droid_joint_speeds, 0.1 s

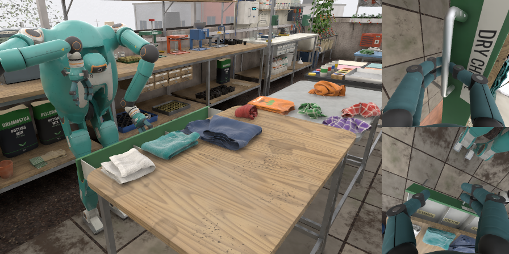R joints 70 60 -54 136 87 -99 -32, 306 -160 955, 0 0 -100, -50 87 -1, 60, tips 0 -39 145, 12 38 146, -12 38 146. L joints 91 13 -144 108 -164 80 165, 411 124 704, 76 5 -65, 64 4 76, 0, tips 0 11 144, 12 -7 146, -12 -7 146. Torso joints 482. Base. Camera 1474 -659 1317, -64 66 -39, 72 70 -1

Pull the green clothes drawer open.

[0.00, 0.00, 0.00, 0.00, 0.00, 0.00, 0.00, 0.52, 0.000, 0.000, 0.000, 0.000, 0.000, 0.000, 0.000, 0.000, 0.000, -0.10, -0.05, 0.05, 0.17, 0.04, 0.26, 0.02, 1.00, 0.000, 0.000, 0.000, 0.000, 0.000, 0.000, 0.000, 0.000, 0.000, 0.000, 0.000, 0.000, 0.00]
